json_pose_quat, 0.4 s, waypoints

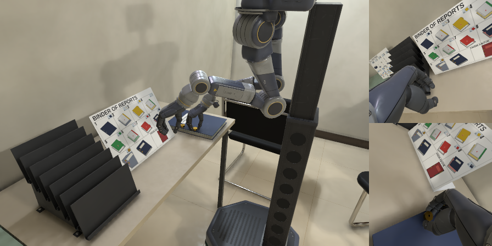R 404 -86 43, 0 0 -100, 80 61 0, 19, tips 15 29 125, 21 64 126, 4 62 126, -13 62 121, -27 64 109. L 343 302 241, 0 0 -100, -97 -26 0, 20, tips 15 -29 124, 21 -64 126, 4 -64 125, -12 -65 122, -28 -67 109. Base. Camera -96 1077 739, 39 -80 -47, -90 -44 -1
{"right": {"position": [0.404, -0.086, 0.043], "rotation": [0.001, 0.444, 0.896, 0.000], "gripper": 0.019, "thumb": [0.015, 0.029, 0.125], "index": [0.021, 0.064, 0.126], "middle": [0.004, 0.062, 0.126], "ring": [-0.013, 0.062, 0.121], "little": [-0.027, 0.064, 0.109]}, "left": {"position": [0.343, 0.302, 0.241], "rotation": [0.001, 0.794, -0.608, -0.001], "gripper": 0.020, "thumb": [0.015, -0.029, 0.124], "index": [0.021, -0.064, 0.126], "middle": [0.004, -0.064, 0.125], "ring": [-0.012, -0.065, 0.122], "little": [-0.028, -0.067, 0.109]}, "base": [0.000, 0.000, 0.000]}

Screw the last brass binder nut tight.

{"right": {"position": [0.406, -0.083, 0.043], "rotation": [0.000, 0.448, 0.894, 0.000], "gripper": 0.002, "thumb": [0.017, 0.054, 0.117], "index": [0.020, 0.054, 0.122], "middle": [0.004, 0.057, 0.124], "ring": [-0.013, 0.058, 0.121], "little": [-0.027, 0.061, 0.109]}, "left": {"position": [0.343, 0.302, 0.240], "rotation": [0.000, 0.794, -0.608, -0.001], "gripper": 0.019, "thumb": [0.015, -0.030, 0.124], "index": [0.021, -0.065, 0.126]}}
